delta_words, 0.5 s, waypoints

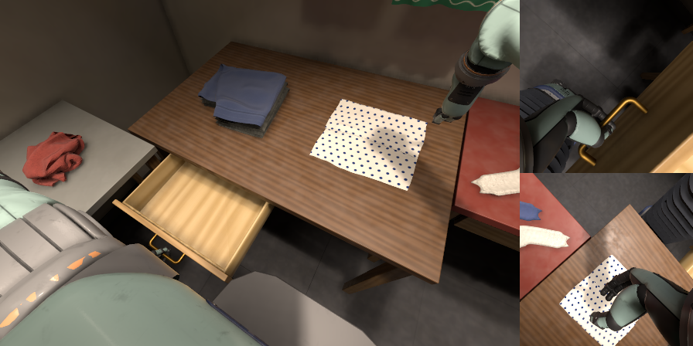R 381 341 382, 42 59 69, -30 81 -51, 30, tips 12 18 104, 18 61 105, 4 61 105. L -343 653 167, 47 42 78, 22 -91 36, 0, tips 12 -43 100, 18 -44 104, 3 -43 102. Base. Head 31 49. Camera 1319, -7 83 55, 100 9 0

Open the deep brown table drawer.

R right 0 tipaway 0 open 1t500500500i500499500m500500500 L left 26 near 44 tipaway 0t505479486i499518490m501505497 B500500500
